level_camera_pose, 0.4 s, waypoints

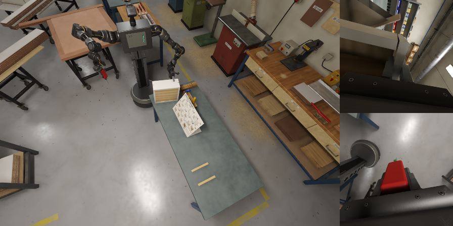R -620 1070 1008, 0 100 0, -42 0 -91, 42. L 94 1301 1134, 17 0 -98, 1 -100 0, 16. Base. Camera 1575, 3 88 48, 100 -4 0
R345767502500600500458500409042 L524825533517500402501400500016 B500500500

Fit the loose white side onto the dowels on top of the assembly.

R345767502500600500458500409032 L523825534517500402501400500034
